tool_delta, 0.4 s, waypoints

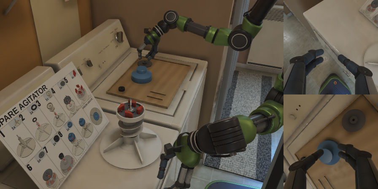R 24 660 1340, -33 94 8, 79 23 56, 36, tips 0 -27 145, 12 26 146, -12 26 147. L 77 639 517, -46 87 -20, -39 0 92, 36, tips 0 27 146, 12 -26 147, -12 -26 147. Base. Camera 776, 1 56 83, 100 -1 0

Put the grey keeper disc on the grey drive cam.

R585579540469480552500t500500500i500501500m500500500 L500500500500500500501t500501500i500500500m500500500 B500500500
